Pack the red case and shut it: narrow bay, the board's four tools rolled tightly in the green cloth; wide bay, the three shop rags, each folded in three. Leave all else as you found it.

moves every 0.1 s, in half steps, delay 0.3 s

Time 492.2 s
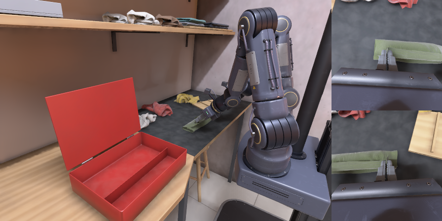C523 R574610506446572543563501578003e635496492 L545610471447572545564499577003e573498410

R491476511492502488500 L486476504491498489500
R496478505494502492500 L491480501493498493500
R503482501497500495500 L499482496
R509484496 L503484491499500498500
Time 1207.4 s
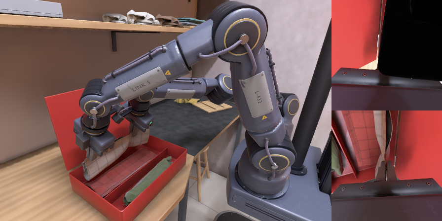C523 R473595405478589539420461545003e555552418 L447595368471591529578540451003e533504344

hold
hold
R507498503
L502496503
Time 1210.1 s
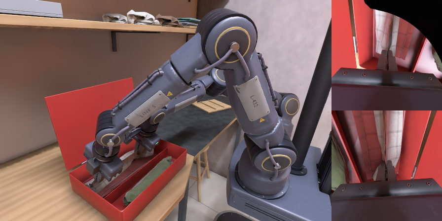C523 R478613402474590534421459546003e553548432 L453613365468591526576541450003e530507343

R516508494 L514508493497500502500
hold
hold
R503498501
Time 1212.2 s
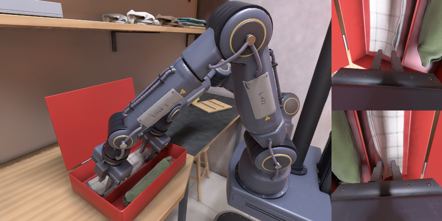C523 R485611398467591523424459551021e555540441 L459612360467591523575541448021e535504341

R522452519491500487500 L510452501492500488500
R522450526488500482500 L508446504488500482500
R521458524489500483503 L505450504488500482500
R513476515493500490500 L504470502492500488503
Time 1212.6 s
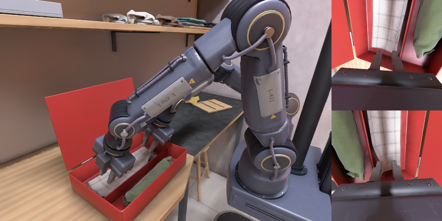C523 R488603397468592522424462552024e557536443 L461604359468592522576539448024e541501340

R508490504
hold
hold
L503498501
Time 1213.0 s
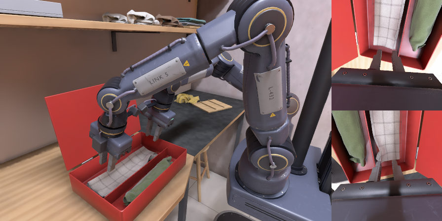C523 R491595402478596515420474554027e559533449 L462595359478596515580526446024e543500342

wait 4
R500500500
hold
hold
hold
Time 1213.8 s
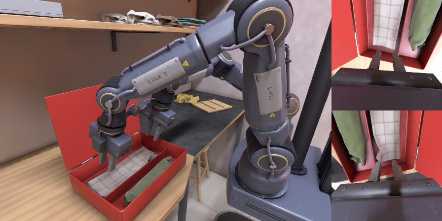C523 R491595402479597515420474554027e559533449 L462595359479597515580526445027e543500342

R496520501497500495493
R487544502492500488487e476544497
R481558501491500487500e472556495
R483556500491500487483
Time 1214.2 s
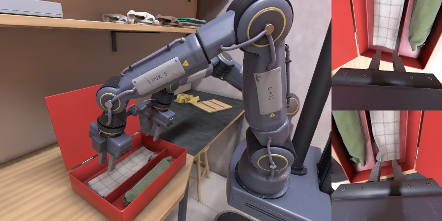C523 R491595401479597515420474554027e559533448 L462595359479597515580526445027e543500342

R487552499492500488500
R490546499492500491500
R497534499494500494500
R503524498497500495500
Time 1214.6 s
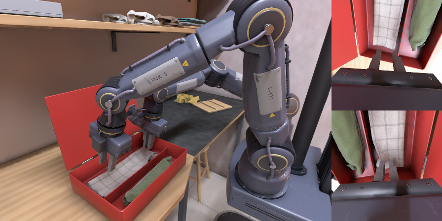C523 R487607401489599508418486556010e554543447 L462595359479597515580526446027e543500342

R508520497498500497500
R508518497498500497500
R509514496498500497500
R513510494498500497500
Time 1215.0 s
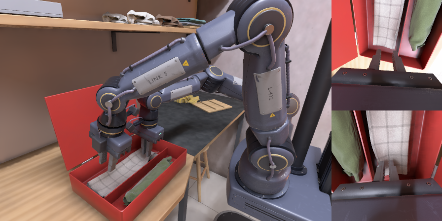C523 R486615401494600505418492556010e552549446 L462595359479597515580526445027e543500342

R516506492496500498500
R514500493497500499504
R511476498501500502500
R508448502504500507507
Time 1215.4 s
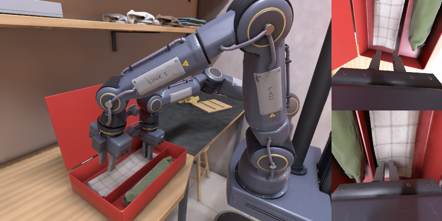C523 R488618400496600503417495556010e551550446 L462595359479597515580526445027e543500342

R508432504507500510500
R508430504508500512503e516462502
R506432506508500512500e514466500
R506438506507500510500e513468498
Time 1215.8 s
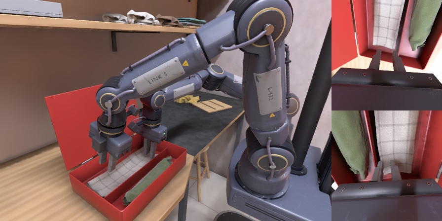C523 R489611399493600504418492556017e553547447 L462595359479597515580526445027e543500342

R505460504
R504484502
hold
hold
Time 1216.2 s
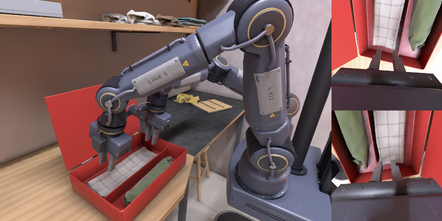C523 R490598400486599509419483555020e556538448 L462595359479597515580526445027e543500342

R524496539500510500503
R544492576500518500506
R554488601500522500500
R554488598500522500508e542466587
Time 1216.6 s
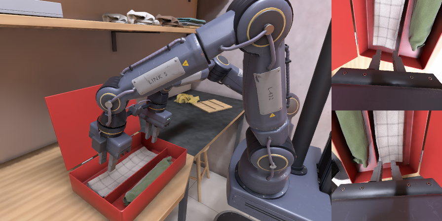C523 R491598401486599509419483556020e557537448 L462595359479597515580526445027e543500342

R554488594500524500500e545472581
R555490596500524500503e551472576
R555490596500522500500e556472568
R553490597499522498500e560474563
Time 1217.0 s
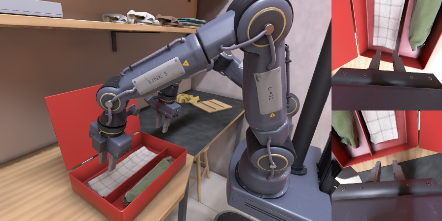C523 R501596421487598512429483568028e564530465 L462595359479597515580526445027e543500342

R552490595499524498500e561476558
R550494596500526500503e563478554
R547496598500526500500e565480550
R543500596498524501500e563484544
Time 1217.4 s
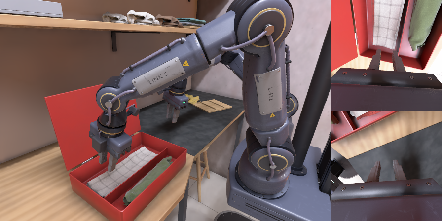C523 R512594441489599513441483579031e576523480 L462595359479597515580526445027e543500342

R542502597497526502500e565488543
R539504597497528502500e565490538
R537506598497528502500e561492534
R535508595495528503503e558494529
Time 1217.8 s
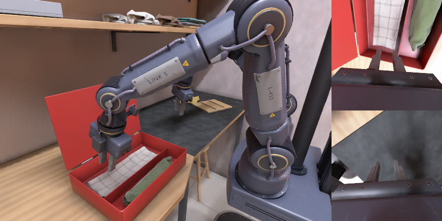C523 R521594461491599514456483588034e590519491 L462595359479597515580526445027e543500342

R537510598495530503500e557496527
R535510595495528503500e551500521
R533510596496528505500e548502518
R535508595497528502500e543502517
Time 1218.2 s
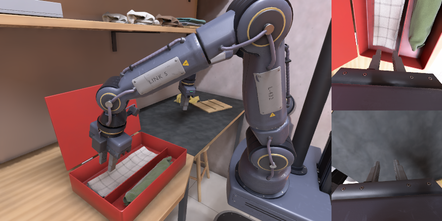C523 R528595481491599512476486596034e603517498 L462595359479597515580526445027e542500342

R535508595497528502500e538504518
R535510599495530503500
R534510597495528503500
R534508597495528503500
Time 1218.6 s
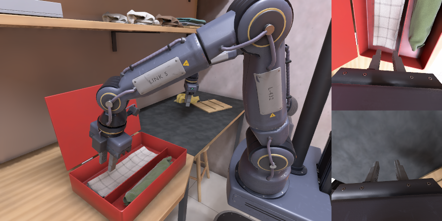C523 R535597501492599511497489599037e614517502 L462595359479597515580526445027e543500342

R535508595497528502500
R536510596497530502503
R534510593497530502500e516524523
R534510597495530503500
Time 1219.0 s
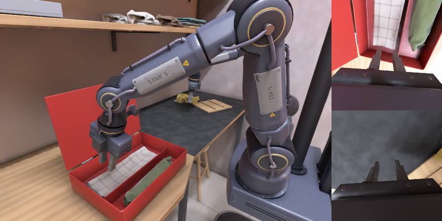C523 R542600522491599509518493598037e621519506 L462595359479597515580526445027e543500342

R534508597495528503500
R534508597497528502500
R535510595497528502500
R532510587497528502500
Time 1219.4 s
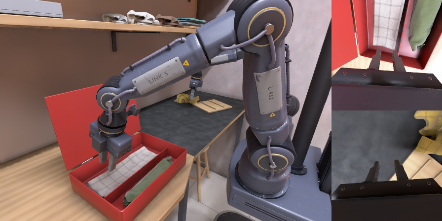C523 R548602539491599507536496593037e625523510 L462595359479597515580526445027e543500342

R522506558498518501500
R508500519
hold
hold
